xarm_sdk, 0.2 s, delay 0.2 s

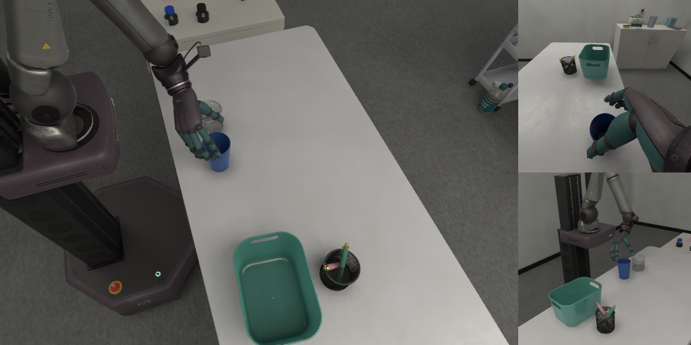R 386 -84 864, 51 -20 -83, -36 -93 0, 96, tips 15 -8 124, 21 102 125, 4 103 125, -13 103 122, -28 100 104. Camera 312 -598 1574, 17 47 -87, 95 -32 2
arm.set_servo_cartesian([385.8, -83.8, 863.6, 179.8, -33.5, -21.2])
arm.set_gripper_position(849)
arm.move_thumb(14.9, -8.4, 124.2)
arm.move_index(21.1, 102.3, 125.4)
arm.move_middle(4.0, 102.7, 125.3)
arm.move_ring(-12.5, 102.6, 121.7)
arm.move_little(-27.9, 100.3, 104.5)

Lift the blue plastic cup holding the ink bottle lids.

arm.set_servo_cartesian([385.2, -83.3, 813.8, 179.9, -33.5, -21.8])
arm.set_gripper_position(846)
arm.move_thumb(15.0, -8.5, 124.4)
arm.move_index(21.1, 102.4, 125.5)
arm.move_little(-28.1, 102.0, 104.5)
